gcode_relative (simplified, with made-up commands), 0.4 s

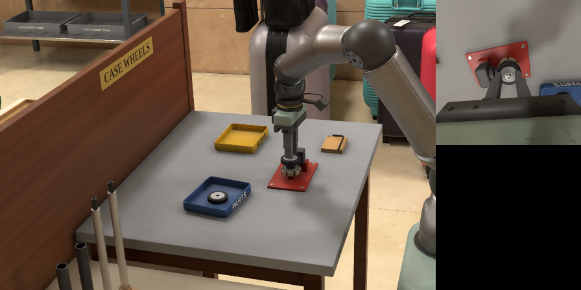R 448 -159 87, 0 0 -100, 12 99 0, 25. Base. Camera 29 1478 885, 32 -85 -42, -94 -33 -6

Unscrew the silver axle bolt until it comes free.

G91 G1 X0.3 Y1.1 Z0.0 A0.1 B-0.3 C-46.2 S24.6
